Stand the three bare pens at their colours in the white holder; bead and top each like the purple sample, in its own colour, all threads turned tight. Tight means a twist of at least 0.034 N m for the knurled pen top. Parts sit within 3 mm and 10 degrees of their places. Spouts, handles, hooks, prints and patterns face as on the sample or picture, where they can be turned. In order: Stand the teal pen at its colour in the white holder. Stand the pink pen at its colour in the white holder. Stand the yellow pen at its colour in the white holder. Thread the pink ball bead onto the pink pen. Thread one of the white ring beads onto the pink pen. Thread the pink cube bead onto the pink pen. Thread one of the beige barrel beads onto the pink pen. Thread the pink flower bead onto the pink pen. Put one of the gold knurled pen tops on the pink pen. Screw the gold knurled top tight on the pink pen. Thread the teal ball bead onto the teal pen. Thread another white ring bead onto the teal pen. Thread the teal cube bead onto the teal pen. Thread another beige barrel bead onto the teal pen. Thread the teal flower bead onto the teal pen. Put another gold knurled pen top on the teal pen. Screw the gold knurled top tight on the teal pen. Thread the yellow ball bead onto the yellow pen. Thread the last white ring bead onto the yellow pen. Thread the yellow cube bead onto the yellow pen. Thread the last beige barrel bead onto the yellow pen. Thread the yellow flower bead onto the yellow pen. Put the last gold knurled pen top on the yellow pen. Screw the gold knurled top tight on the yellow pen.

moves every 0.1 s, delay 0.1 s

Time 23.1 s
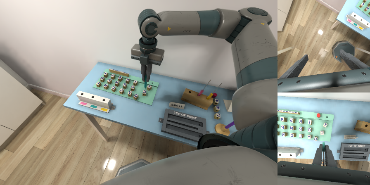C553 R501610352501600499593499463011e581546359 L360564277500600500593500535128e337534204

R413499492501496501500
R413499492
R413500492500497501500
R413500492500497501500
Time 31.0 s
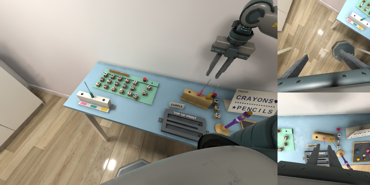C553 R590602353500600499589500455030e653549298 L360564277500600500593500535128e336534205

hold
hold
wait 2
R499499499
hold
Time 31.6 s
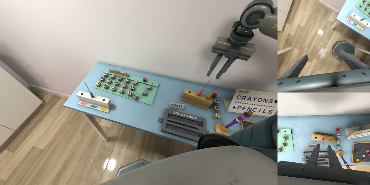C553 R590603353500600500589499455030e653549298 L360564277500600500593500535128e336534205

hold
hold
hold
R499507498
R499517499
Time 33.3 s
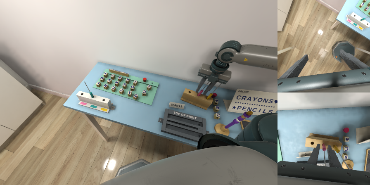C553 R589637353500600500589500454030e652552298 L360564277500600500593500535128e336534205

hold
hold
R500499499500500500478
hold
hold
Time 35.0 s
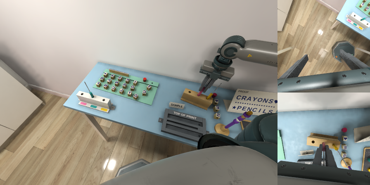C553 R589627353500600500589500454011e653550297 L360564277500600500593500535128e336534205

R466447501500499500500
R442462503500498500500e474497553 Le500501501
R422480505500497499500e461496571
R413490506
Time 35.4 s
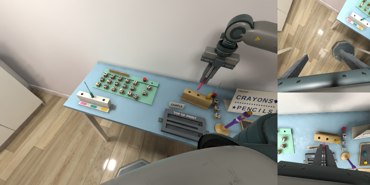C553 R577612354499600500589501455011e646550310 L360564277500600500593500535128e336535206

R409496506500497500500
R410498504500497501500
R410499504500497501500e431497569
R411499504500497501500e425495564
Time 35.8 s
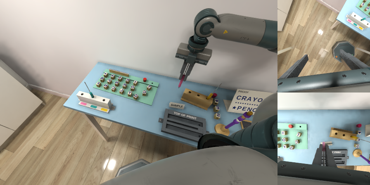C553 R548610355501600500591499458011e627549335 L360564277500600500593500535128e336535205

R411499505
R411499505500497501500
R410499505
R410499505501497501500
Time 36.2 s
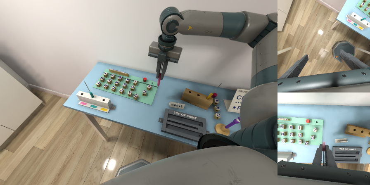C553 R519610357501600499592499460011e600547353 L360564277500600500593500535128e336535205

R411499504501497501500e412498531
R412500505501497501500e412497523 Le500497500
R412500505500497501500e411498517
R412501506e411500510
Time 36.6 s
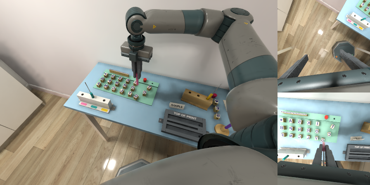C553 R489611359501600500593499463011e570548362 L360565277500600500594500535128e337535204

R411498506501497501500 Le500501503
R412499506
R412498506501497501500
R413499505501497501500
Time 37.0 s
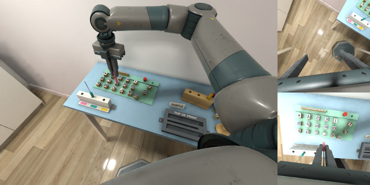C553 R464610360501600499594499466011e548545362 L360563277500600500593500536128e337534204

R413499501501497502500
R414499494501497502500
R423500483
R435502474501498501500
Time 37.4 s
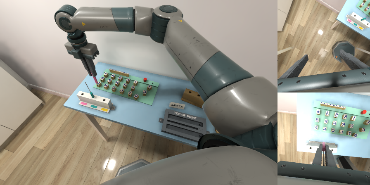C553 R431610360501600499595499469011e513546354 L361564277500600500593500535128e337534204

R455505474502498501500
R472509480
R487507489
hold
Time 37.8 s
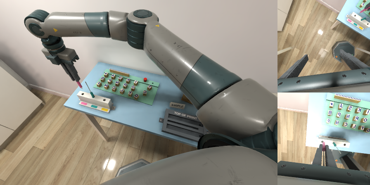C553 R416612352501600500596500471011e501547348 L361564277500600500593500535128e338534205

R500501499
hold
hold
hold
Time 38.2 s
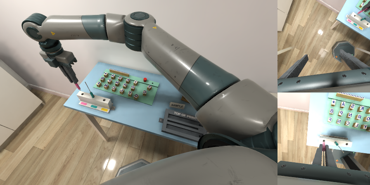C553 R415613352500600500596500471011e500547348 L361564277500600500594500535128e337534204

hold
hold
R504499500
hold
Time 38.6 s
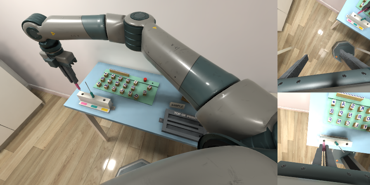C553 R415613352500600500596500471011e501547348 L361564277500600500593500535128e337534205

hold
hold
hold
R501506498
R501514497
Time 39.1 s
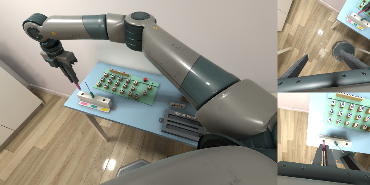C553 R415614352500600500596500471011e501547348 L361564277500600500593500535128e337534205

R501521497
R501523498
R502520499
R502516499
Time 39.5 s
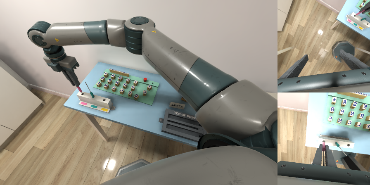C553 R415621351500600500596500471011e501551348 L361564277500600500593500535128e337534205

R502512499
R501512499
R502517499
R502522499
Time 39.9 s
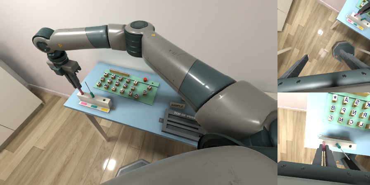C553 R415626351500600500596500471011e501554348 L361564277500600500593500535128e337534205

R502526499
R502526499
R502521499
R502514499
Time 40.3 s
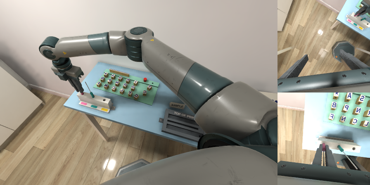C553 R415634351500600500596500471011e501558348 L361564277500600500593500535128e337534205

R502507499
hold
hold
hold
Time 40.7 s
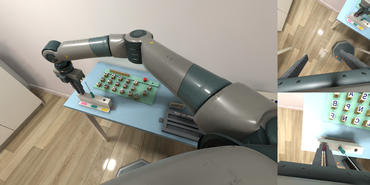C553 R415637351500600500596500471011e501560347 L361564277500600500593500535128e337534205

hold
R502499499500500500519
hold
hold
hold
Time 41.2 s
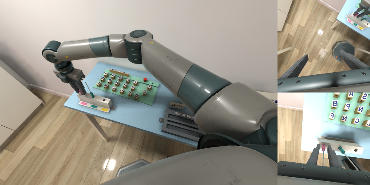C553 R415637351500600500596500471030e501560347 L361564277500600500593500535128e337534205

R501493500
R501483499
R501467499
R501449499
R502433500
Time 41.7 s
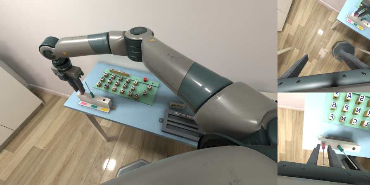C553 R415628351500600500596500471030e501556348 L361564277500600500593500535128e337534205

R502421499
R515424498
R538437497
R563458497
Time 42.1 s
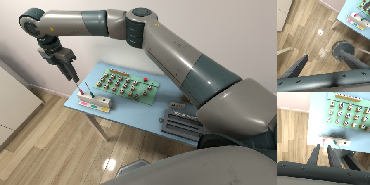C553 R419604351500600501596500471030e505542350 L361564277500600500593500535128e338534205

R580477498499501500500
R589490498499502500500
R591498497499503499500
R591500496499503499500
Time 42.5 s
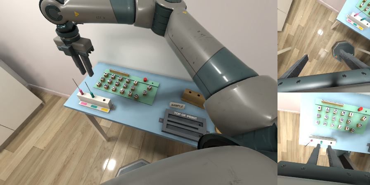C553 R445599351499600501595501469030e530539359 L361564277500600500594500535128e337534204

R591501495499503499500
R591500495499503499500
R592501495
R592501496499503499500
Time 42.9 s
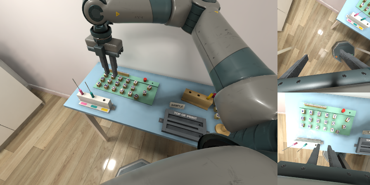C553 R474598350499600501594501466030e558540362 L360564277500600500593500535128e337534204

R592501496
R591501496499503499500
R591501495
R591501495499503499500e589504467
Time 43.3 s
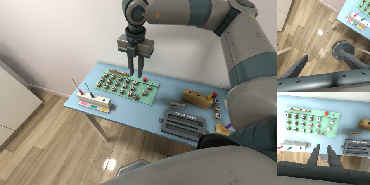C553 R503599349499600501593501464030e587542357 L360564277500600500594500535128e337534204

R592500496
R592500496499503499500
R591500496499503499500
R591501496500503499500
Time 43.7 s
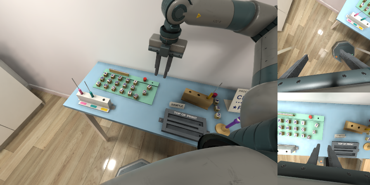C553 R532598349499600500592501461030e616543343 L360563277500600500593500536128e337534205

R590501495500503499500e576506432
R590501495
R590499495500503499500
R590500495
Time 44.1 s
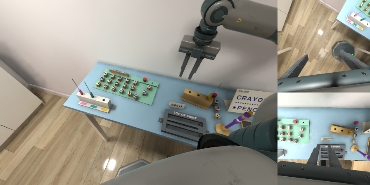C553 R561599348499600500591501458030e640546319 L360564277500600500594500535128e336534205

R590500496500503499500
R585501496
R578503497500503499500
R564506497
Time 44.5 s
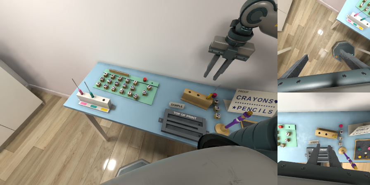C553 R589599347499600500590501456030e654549295 L360564277500600500593500535128e336534205

R545511497
R527511498
hold
hold
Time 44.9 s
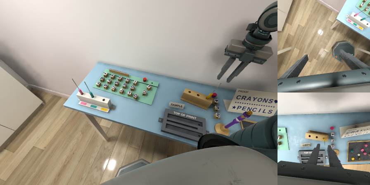C553 R601602347500600500589500455030e657549286 L360564277500600500593500535128e336534205

hold
hold
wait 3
R499500499
hold
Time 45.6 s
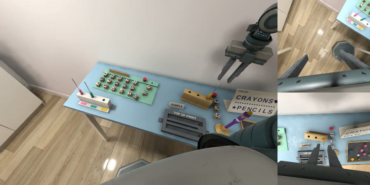C553 R601603347500600500589500455030e657549285 L360564277500600500593500535128e336534205

hold
R499499499
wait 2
R499507499
R499516499
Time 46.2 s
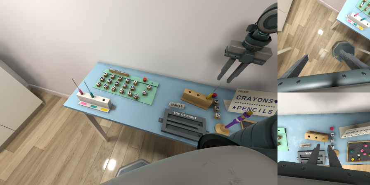C553 R601603347500600500589500455030e657549285 L360564277500600500593500535128e336534205

R499528499e501503499
R500536499e502503498
R500542499e501503498
R500544499500501500500e501501499
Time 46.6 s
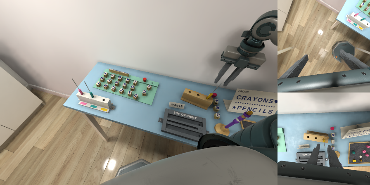C553 R600612347500600500589500455030e658550284 L360563277500600500593500536128e336534205

R500545499e501501501
R501544499e500501503
R501541499e500501504
R500536498e499501506
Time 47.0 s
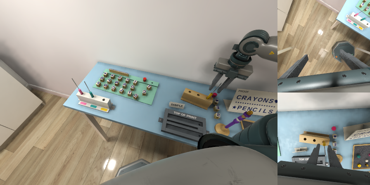C553 R600625347500600500589500454030e657550285 L360563277500600500593500535128e336534205

R500528498e499501505
R500519499e499501505
R500510499e499501503
R500504499e500500502
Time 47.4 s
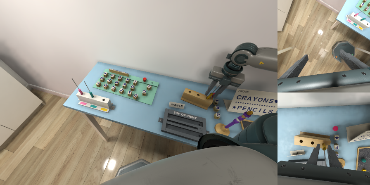C553 R601636347500600500589500454030e657550286 L360563277500600500593500535128e336534205

Re500500501
hold
hold
R500499499500500500478
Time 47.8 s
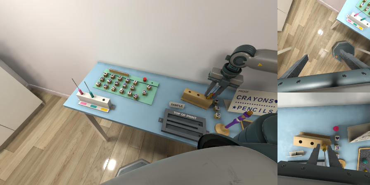C553 R601637347500600500589500454030e657550286 L360563277500600500593500535128e336534205

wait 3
R500499499500500500496
hold
hold
R500491499
R500481499
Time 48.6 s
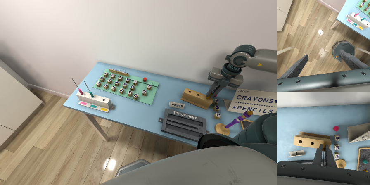C553 R600637347500600500589499454011e657550286 L360563277500600500593500535128e336534205

R500471499
R500463499
R498453499
R492444499
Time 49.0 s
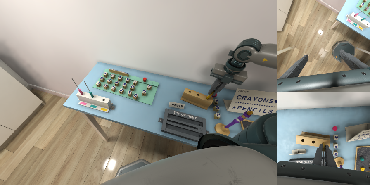C553 R600628347500600500589500454011e657549285 L360563277500600500593500535128e336534205

R472446498500499500500
R450457497500498500500
R431473497
R421487497500497500500
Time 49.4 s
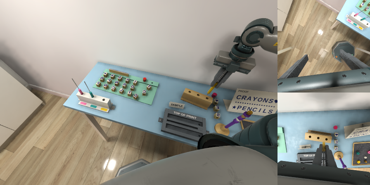C553 R590611347500600500589500455011e654549295 L360563277500600500593500535128e336534206

R416495497e462498576 Le500500502
R415499496500497501500e455495577
R416499496500497501500
R416499495500497501500
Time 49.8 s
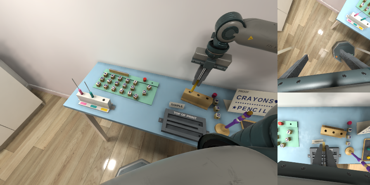C553 R563610346501600500591499458011e640549320 L360564277500600500594500535128e336535205

R416499495500497501500
R415499496500497501500e424497569
R415500496500497501500e419496563
R415499496500497501500e415496556
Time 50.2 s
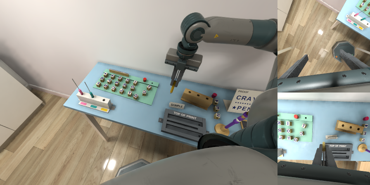C553 R536610345501600500592499461011e616548343 L360564277500600500593500535128e336535205

R416499496500497501500e413497548
R416500496500497501500e412497540
R416499496500497501500 Le500501501
R416499496500496501500
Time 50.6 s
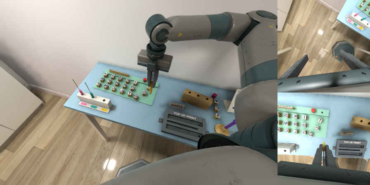C553 R508610344501600500593499464011e587546358 L360564277500600500593500535128e337535205

R416498496
R417500496501497501500
R417499497501497501500
R418499497501497501500
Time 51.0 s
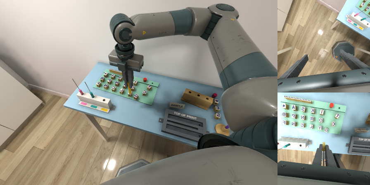C553 R480610342501600500594499467011e558545363 L360564277500600500593500535128e337534204

R425501497500497502500
R434503497500497502500
R452506498
R468508499
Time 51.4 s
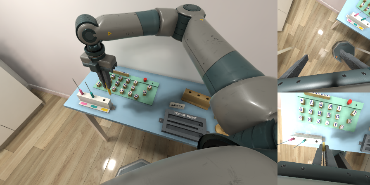C553 R456611341501600499596499470011e536546361 L360564277500600500593500536128e337534205

R484507500
R494504500
hold
hold
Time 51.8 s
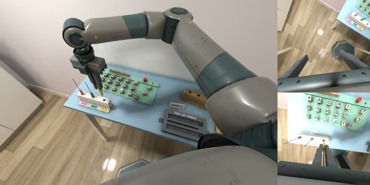C553 R449613341500600500596500471011e532548360 L361564277500600500593500535128e337534205

hold
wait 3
R503499500
hold
hold
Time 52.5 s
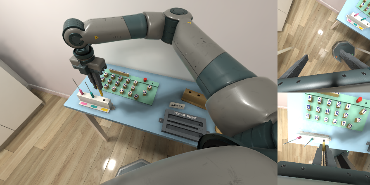C553 R449613341500600500596500471011e533548360 L361564277500600500593500535128e337534205

R502499499
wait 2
R502507499
R501515498
R501522498
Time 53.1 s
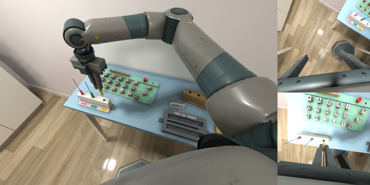C553 R449613341500600500596500471011e533548360 L361564277500600500593500535128e337534205

R501524499
R501521499
R501516499
R502512499
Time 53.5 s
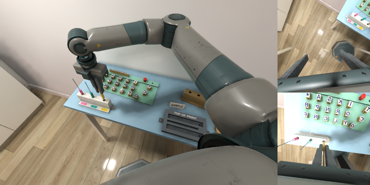C553 R449622341500600500596500471011e533554360 L361564277500600500593500535128e337534204

R502512499
R502517499
R501522499
R501526499
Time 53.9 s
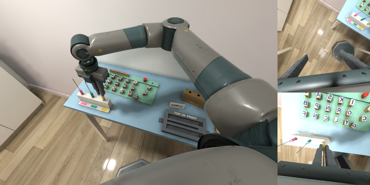C553 R449627341500600500596500471011e533557360 L361564277500600500593500535128e337534205

R501526499
R502522499
R502515499
R502508499
